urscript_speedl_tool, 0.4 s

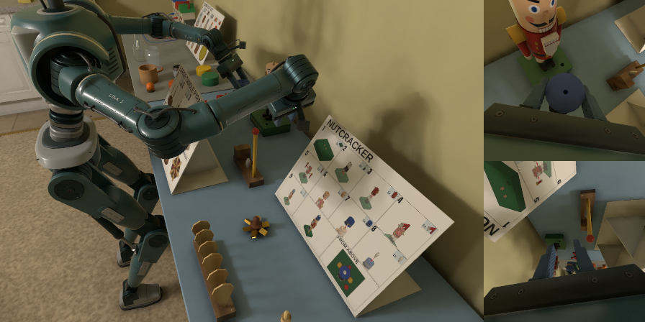R 117 438 740, -2 84 54, -90 22 -37, 33. L 10 530 1133, 55 80 -24, -40 0 -92, 55. Base. Camera 1474, 0 62 79, 100 0 0

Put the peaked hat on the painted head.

speedl(in_tool([0.000, 0.000, 0.000, 0.00, 0.00, 0.00]), a=5) # right
rq_move(178) # right
speedl(in_tool([0.202, -0.034, -0.162, 0.67, -0.01, -0.88]), a=5) # left
rq_move(157) # left
set_base([0.000, 0.000, 0.000])
